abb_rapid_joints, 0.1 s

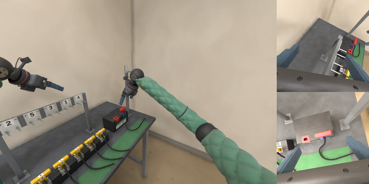R joints 68 23 -47 96 -114 98 7, 869 -19 218, 27 33 -90, 77 -64 -1, 110. L joints 51 55 -15 120 -112 87 21, 750 368 369, 72 -31 -62, -37 -93 4, 110. Torso joints 549. Camera 155 -9 566, 92 -12 -37, -13 -99 0
T_ROB_R: MoveAbsJ [67.7,23.4,-47.1,95.8,-114.1,97.9,6.5], vmax, fine, tool0;
T_ROB_R: g_MoveTo 110.0;
T_ROB_L: MoveAbsJ [51.2,54.6,-15.0,120.5,-111.7,87.5,21.4], vmax, fine, tool0;
T_ROB_L: g_MoveTo 110.0;
Set_torso [549.2];

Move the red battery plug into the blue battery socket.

T_ROB_R: MoveAbsJ [68.1,23.5,-46.9,96.0,-113.6,98.4,6.8], vmax, fine, tool0;
T_ROB_R: g_MoveTo 109.7;
